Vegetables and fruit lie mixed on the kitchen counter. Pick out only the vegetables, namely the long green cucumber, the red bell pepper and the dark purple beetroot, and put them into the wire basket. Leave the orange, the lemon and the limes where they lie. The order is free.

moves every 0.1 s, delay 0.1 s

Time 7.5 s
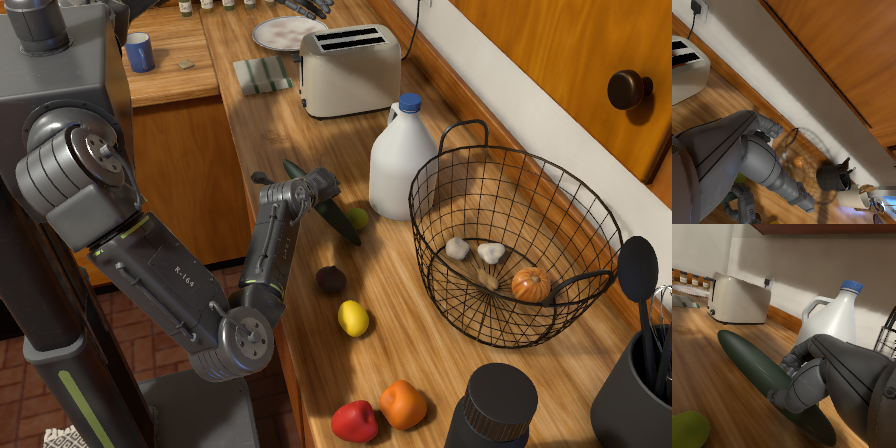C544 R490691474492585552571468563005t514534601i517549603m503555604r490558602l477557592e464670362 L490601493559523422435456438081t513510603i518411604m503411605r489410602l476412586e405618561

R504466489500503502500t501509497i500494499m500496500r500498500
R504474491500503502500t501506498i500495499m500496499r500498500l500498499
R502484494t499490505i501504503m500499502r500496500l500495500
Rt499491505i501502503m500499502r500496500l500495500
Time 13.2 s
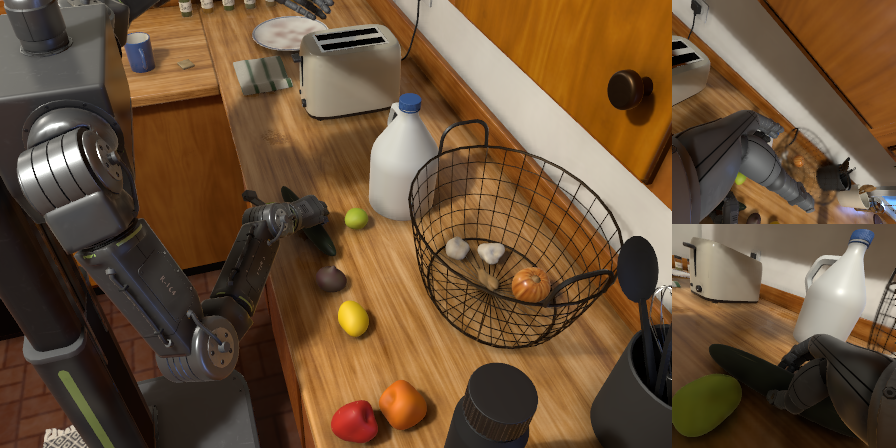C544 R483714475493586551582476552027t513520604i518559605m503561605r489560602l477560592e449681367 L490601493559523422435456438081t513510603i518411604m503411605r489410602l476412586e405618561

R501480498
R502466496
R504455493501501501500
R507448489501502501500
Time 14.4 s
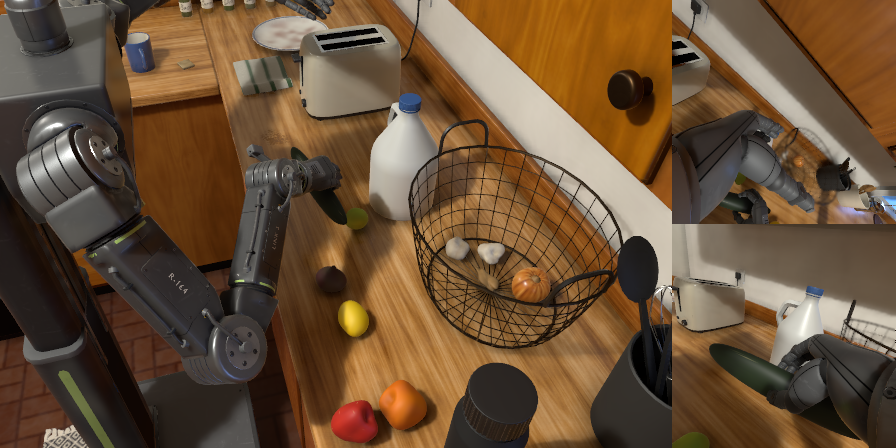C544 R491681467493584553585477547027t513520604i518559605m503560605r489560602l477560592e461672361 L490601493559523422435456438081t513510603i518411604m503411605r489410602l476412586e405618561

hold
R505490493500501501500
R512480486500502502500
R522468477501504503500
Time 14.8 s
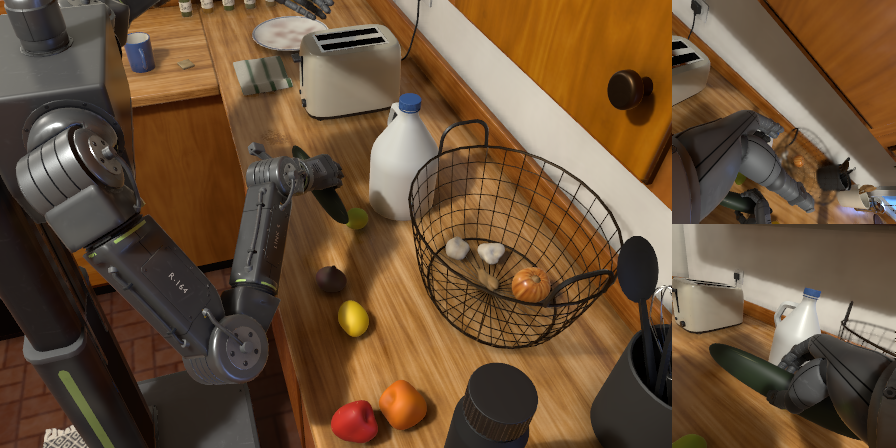C544 R492679466493584553586478547027t513520604i518559605m503560605r489560602l477560592e461672361 L490601493559523422435456438081t513510603i518411604m503411605r489410602l476412586e405618561

R528461471501504504500
R533457468501505504500
R536456466501505505500t500522493i499488497l499499500
R539457465501505505500
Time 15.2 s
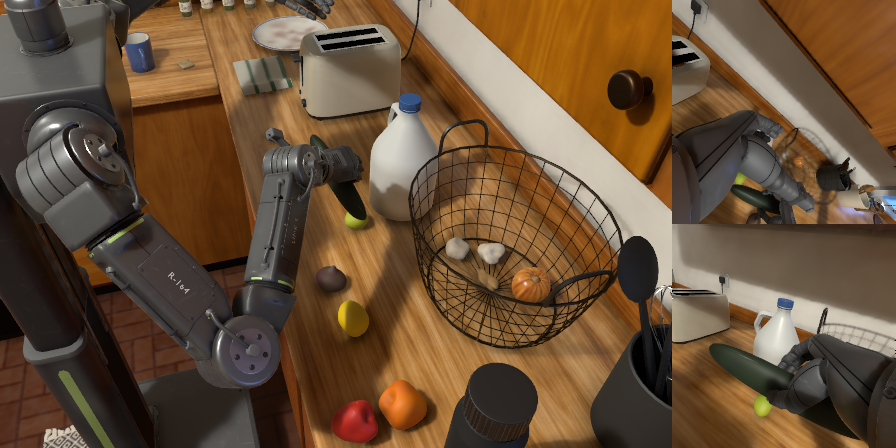C544 R503665456491583555589482541027t513520604i518559605m503560605r489560602l477560592e469662354 L490601493559523422435456438081t513510603i518411604m503411605r489410602l476412586e405618561

R542460465500505505500
R545464465500505505500
R548469465500504505500l501498500e514470487
R551477464499504506500
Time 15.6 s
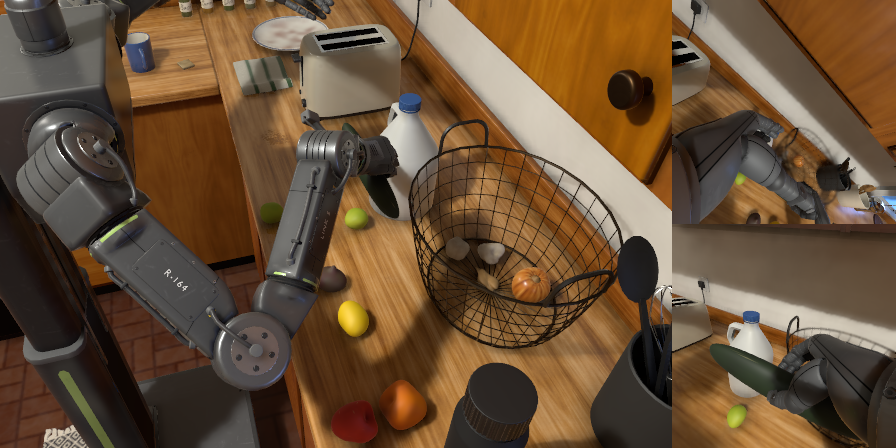C544 R516654445489583555592487537027t513520604i517559605m503560605r489560602l476559592e473655349 L490601493559523422435456438081t513510603i518411604m503411605r489410602l476412586e405618561

R554485465498504506500
R556495466497504506500
R557504468496503506500
R555515471495502505500
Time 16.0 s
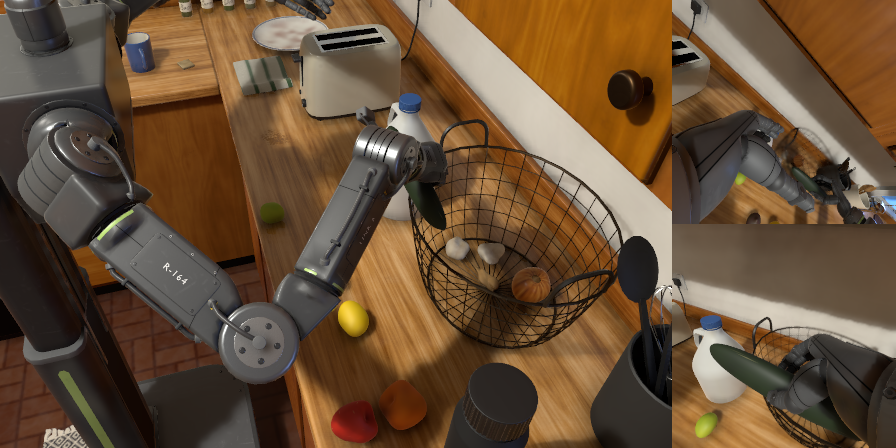C544 R538650432484583553594497533027t513520604i517559605m503560605r489560602l476559592e478645348 L490601492559523423435456438081t513510603i518411604m503411605r489410602l476412586e405617561

R553524474493501505500
R550534478491500504500
R546541481489499504500
R540548485486498503500
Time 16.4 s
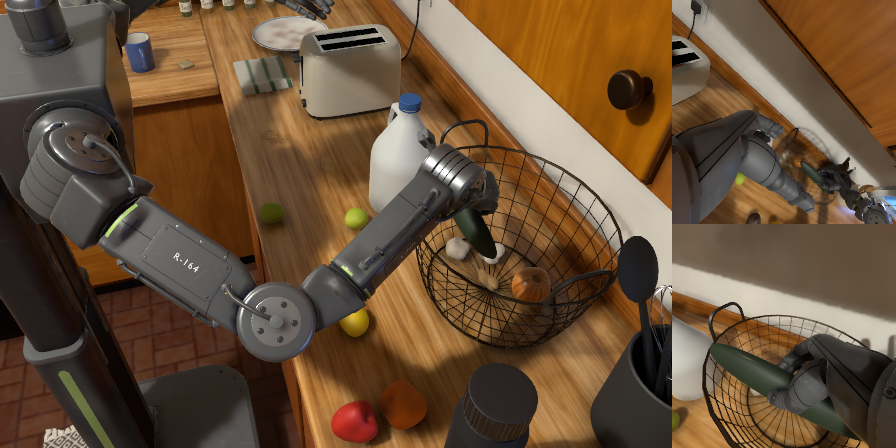C544 R554658425479586548594504533027t513520604i517559605m503560605r489560602l476559592e482643353 L490601492559523423435456438081t513510603i518411604m503411605r489410602l476412586e405617561

R534553488483498502500
R527557491481497501500
R522559493480496500500
R515559495481496500500
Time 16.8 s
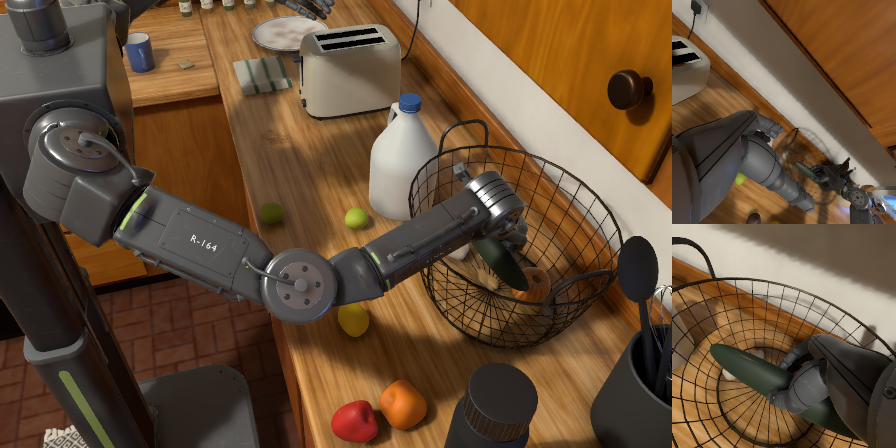C544 R567680419474593528592515535027t513520604i517559605m503560605r489560602l477559592e489641368 L490601492559523423435456438081t513510603i518411604m503411605r489410602l476412586e405617561

R509556497482496499500
R502549498485497499500
R498540498488497499500
R495530498
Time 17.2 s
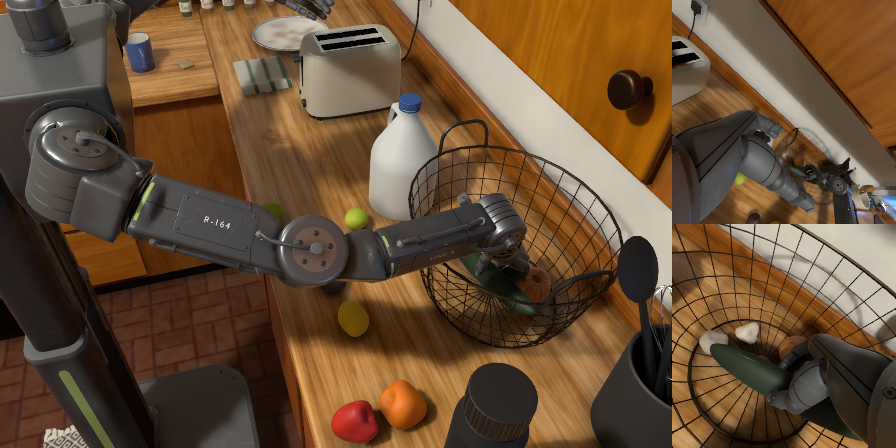C544 R570697418473596510591522535027t513520604i517559605m503560605r489560602l477559592e490640380 L490601493559523423435456438081t513510603i518411604m503411605r489410602l476412586e405617561

R494522499496499499500t499517495i500491498m501496499l500499500
R495513499t500506499i500497500m500499500r500499500
Rt500499500i500501500m500501500r500501500l500501500
R497500499499500500500t500499500i500501500m500501500r500502500l500502500
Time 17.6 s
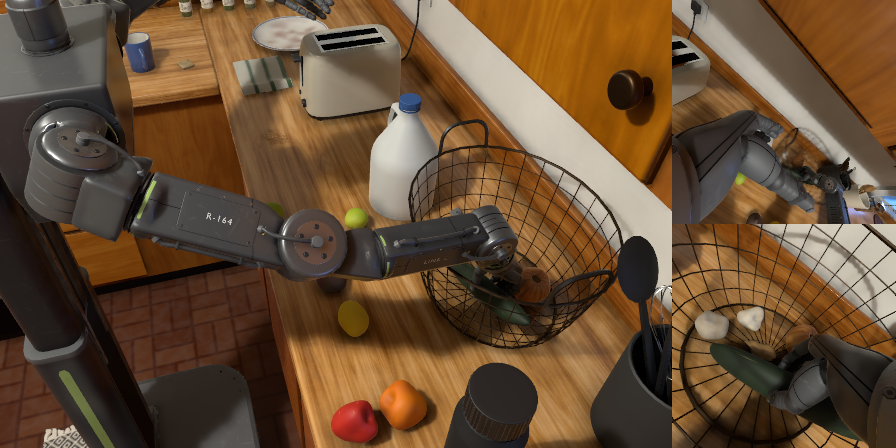C544 R569704418473596507591522535028t513519604i517560605m503561605r489560602l476559592e490642383 L490601493559523422435456438081t513510603i518411604m503411605r489410602l476412586e405617561

Rt500498500i500502500m500502500r500502500l500503500
Rt500493500i500506500m500505500r500505500l500509500
Rt500488500i500511500m500511500r500511500l500513500
Rt500489500i500510500m500510500
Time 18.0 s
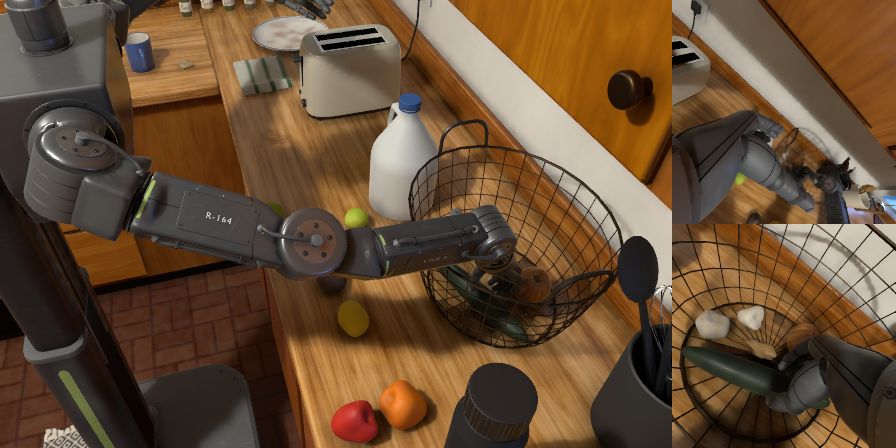C544 R569704418473596506591523535039t513514604i517565605m503566605r489565602l476568592e490642383 L489601493559523422435456438081t513510603i518411604m503411605r489410602l476412586e405617561

Rl501506499
Rr500503500l501502499
hold
Rl500501500
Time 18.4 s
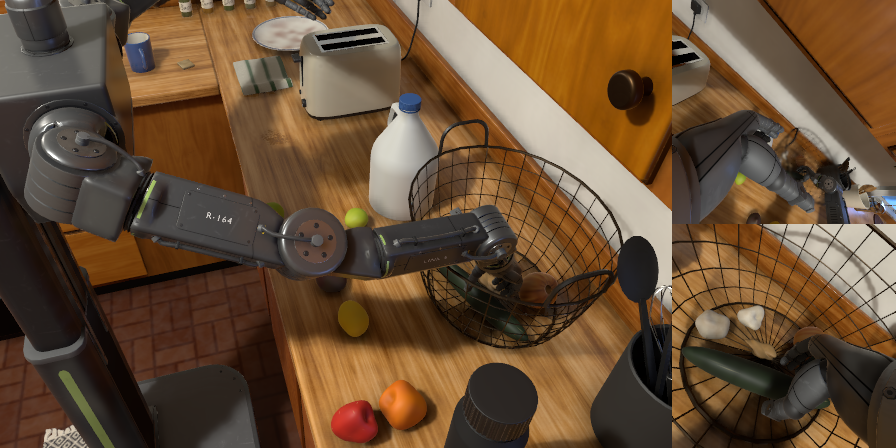C544 R569704418473596506591523535053t513506604i517572605m503573605r489573602l477574591e490642383 L490601493559523422435456438081t513510603i518411604m503411605r489410602l476412586e405617561

hold
hold
hold
hold
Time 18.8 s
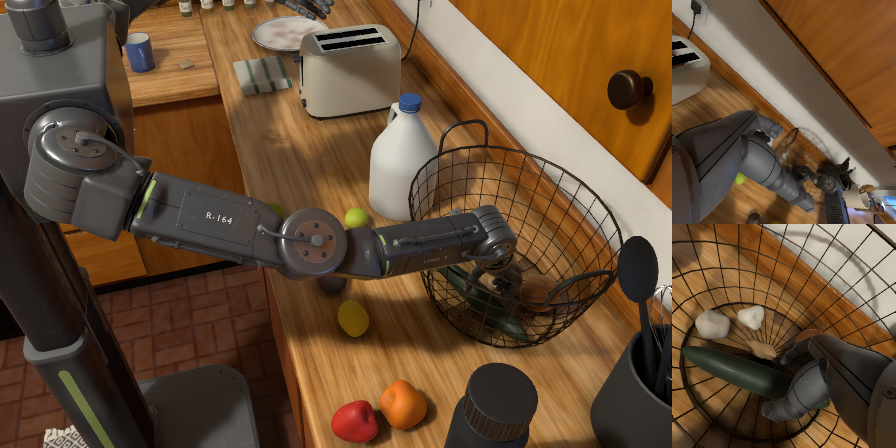C544 R569704418473596506591523535054t513506604i517572605m503573605r489573602l477575592e490642383 L490601493559523422435456438081t513510603i518411604m503411605r489410602l476412586e405617561

R497498500i501501500
hold
hold
hold
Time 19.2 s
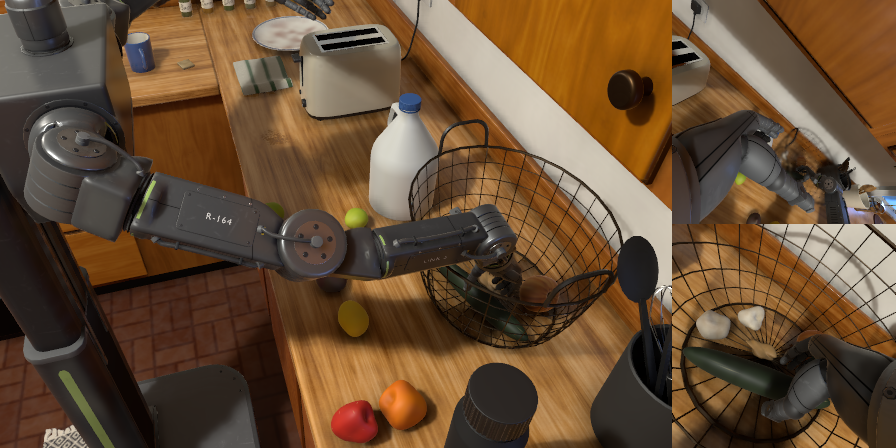C544 R569703418473596506591523535054t513506604i518573605m503573605r489573602l477575592e490642383 L490601493559523422435456438081t513510603i518411604m503411605r489410602l476412586e405617561

R499487500501500500500
R500474500502501500500
R498457501506502501500
R493447501509503502500e501492472
R486440502513503502500e498494464
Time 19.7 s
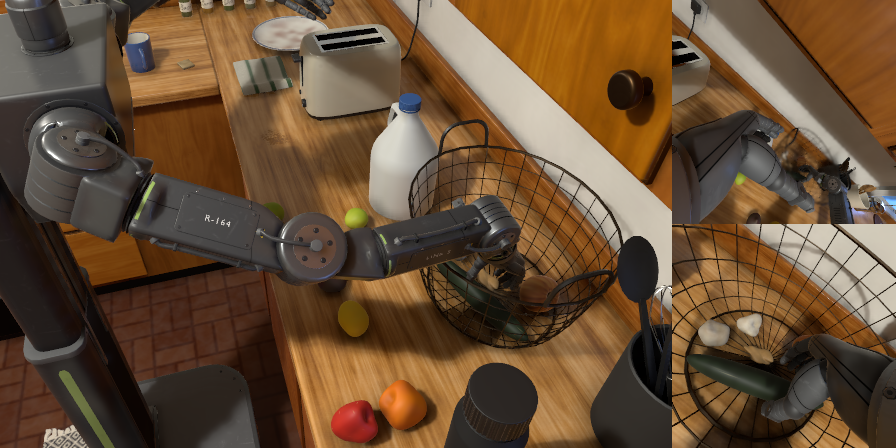C544 R569696418473596509591522535054t513506604i518573605m503573605r489573602l477575592e490641379 L490601493559523422435456438081t513510603i518411604m503411605r489410602l476412586e405617561

R479438501516504502500t500498500i500502500m500502500r500503500l500502499
R471440500517505502500t500492500i500508500m500508500r500508500l500507497
R465443499518506502500t500487500i499510500m500513500r500513500l499511496e486498452
R457448498517506501500t500488500i500511500r501509500e482497449
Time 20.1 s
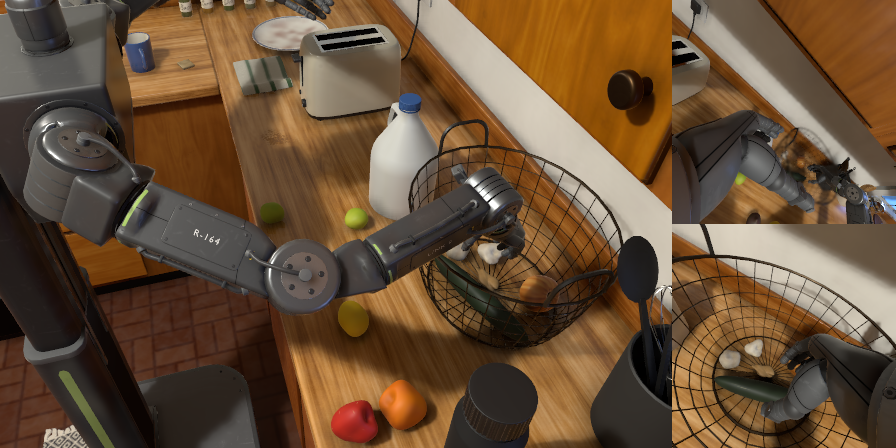C544 R564676420473593525592518534058t513504604i518575605m503575605r489576602l477577591e488640365 L490601493559523422435456438081t513510603i518411604m503411605r489410602l476412586e405617561

R451453497515506500500m500507500r500507500
R444461496513505499500r500503500l500502499
R440467495512505498500
R436477494510506497500
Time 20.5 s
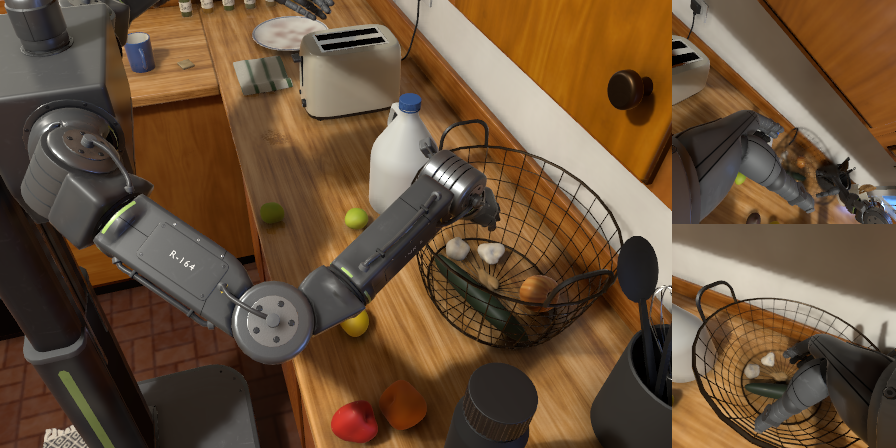C544 R546658419478587545595510528080t513492604i518586605m503586605r489587602l476586587e477640343 L490601492559523422435456438081t513510603i518411604m503411605r489410602l476412586e405617561

R433488495508506496500
R433504496506506495500
R436518498505506494500e458498463
R442533500503506494500
